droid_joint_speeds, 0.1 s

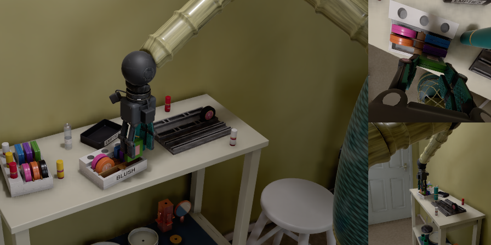R joints 116 10 54 97 116 59 86, 712 99 97, 0 0 -100, -25 -97 0, 53. Torso joints 607. Base. Camera -4 1143 953, 41 -75 -52, -85 -52 6

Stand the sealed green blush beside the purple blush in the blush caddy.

[-0.04, -0.01, -0.02, -0.01, -0.03, -0.03, 0.01, 0.55, -0.001, 0.000, 0.000, 0.00]
